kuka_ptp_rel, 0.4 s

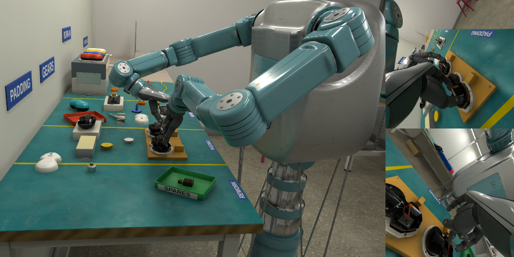R joints 70 28 -81 66 118 -109 -138, 386 -164 81, -27 29 -92, -95 6 30, 7, tips 15 41 123, 21 83 126, 6 45 63. L joints 59 17 -83 104 44 -53 -13, 396 -86 59, 32 -4 -95, 6 100 -2, 16, tips 15 -25 125, 15 -69 126, 6 -44 67. Torso joints 323. Base. Camera 528 940 431, -20 -93 -31, -98 18 9

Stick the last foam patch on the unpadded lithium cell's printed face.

R: PTP_REL {A1 0.01, A2 -0.01, A3 0.00, A4 0.05, A5 0.01, A6 0.02, A7 0.06}
R: GRIP(7.2)
L: PTP_REL {A1 -1.85, A2 -0.90, A3 -2.24, A4 2.79, A5 -12.64, A6 -2.45, A7 2.52}
L: GRIP(1.2)
